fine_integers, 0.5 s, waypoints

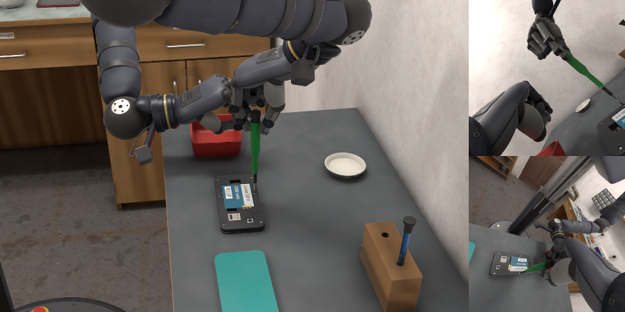R 487 -80 1019, 0 15 -99, -95 31 5, 1, tips 16 38 124, 18 62 125, 7 45 62, -10 43 56, -22 42 51. L 482 34 961, 84 22 -49, -51 4 -86, 0, tips 21 -44 81, 17 -48 124, 6 -44 74, -10 -40 66, -23 -38 60. Base. Camera 509 -868 1489, -6 83 -56, 100 7 -1
48724,-7994,101950,-17926,24660,1844,68,1626,3753,12434,1849,6175,12516,697,4468,6248,-1026,4299,5567,-2213,4220,5097,48161,3415,96083,-15905,14661,-6815,0,2113,-4398,8062,1718,-4793,12443,605,-4372,7411,-1019,-4040,6640,-2262,-3835,6012,0,0,0

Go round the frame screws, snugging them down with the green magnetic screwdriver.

48846,-8042,101475,-17927,24661,1849,0,1986,5951,11537,1914,4070,11732,694,4475,6249,-1060,4238,5616,-2172,4226,5109,48159,3421,96083,-15905,14662,-6816,0,2108,-4390,8055,1682,-4777,12503,593,-4388,7480,-993,-4032,6613,-2261,-3835,6003,22,-9,-2
